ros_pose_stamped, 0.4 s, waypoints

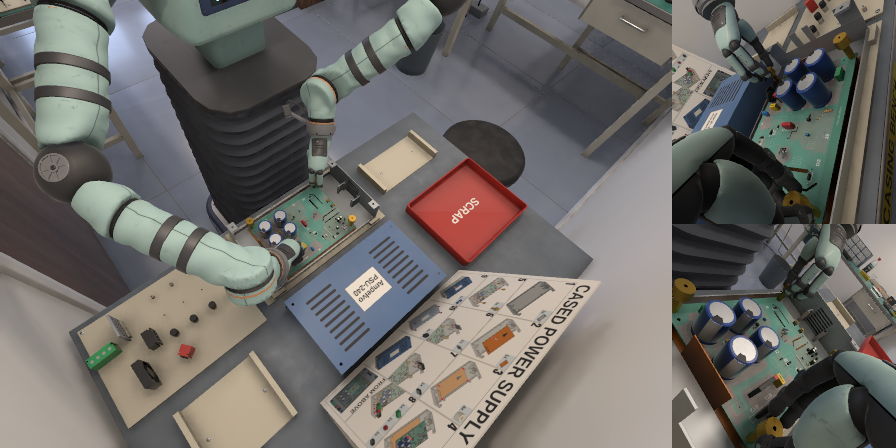R 467 -212 51, 0 0 -100, -26 97 0, 17, tips 12 25 104, 17 54 106, 3 53 105. L 332 -26 47, 0 -1 -100, -79 61 -1, 8, tips 14 -28 105, 17 -49 105, 3 -47 105. Base. Camera 699 -352 731, -31 37 -88, 65 75 8
right_pose: {position: {x: 0.4669, y: -0.2117, z: 0.0507}, orientation: {x: 0.129, y: -0.992, z: 0.000, w: 0.000}}
right_gripper: {position: 0.0168}
right_thumb: {thumb_x: 0.0123, thumb_y: 0.0246, thumb_z: 0.1039}
right_index: {index_x: 0.0173, index_y: 0.0545, index_z: 0.1056}
right_middle: {middle_x: 0.0030, middle_y: 0.0534, middle_z: 0.1049}
left_pose: {position: {x: 0.3323, y: -0.0258, z: 0.0468}, orientation: {x: 0.439, y: -0.898, z: 0.003, w: 0.001}}
left_gripper: {position: 0.0081}
left_thumb: {thumb_x: 0.0145, thumb_y: -0.0276, thumb_z: 0.1046}
left_index: {index_x: 0.0175, index_y: -0.0494, index_z: 0.1050}
left_middle: {middle_x: 0.0031, middle_y: -0.0473, middle_z: 0.1054}
base: {forward: 0.0000, left: 0.0000, turn_left: 0.000}

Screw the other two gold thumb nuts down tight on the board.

right_pose: {position: {x: 0.4678, y: -0.2119, z: 0.0508}, orientation: {x: 0.566, y: -0.825, z: 0.003, w: 0.003}}
right_gripper: {position: 0.0187}
right_thumb: {thumb_x: 0.0124, thumb_y: 0.0242, thumb_z: 0.1040}
right_index: {index_x: 0.0172, index_y: 0.0545, index_z: 0.1056}
right_middle: {middle_x: 0.0030, middle_y: 0.0554, middle_z: 0.1049}
left_pose: {position: {x: 0.3318, y: -0.0245, z: 0.0471}, orientation: {x: -0.022, y: -1.000, z: 0.003, w: 0.003}}
left_gripper: {position: 0.0000}
left_thumb: {thumb_x: 0.0143, thumb_y: -0.0418, thumb_z: 0.1000}
left_index: {index_x: 0.0167, index_y: -0.0412, index_z: 0.1022}
left_middle: {middle_x: 0.0039, middle_y: -0.0444, middle_z: 0.1039}
base: {forward: 0.0004, left: 0.0004, turn_left: 0.000}
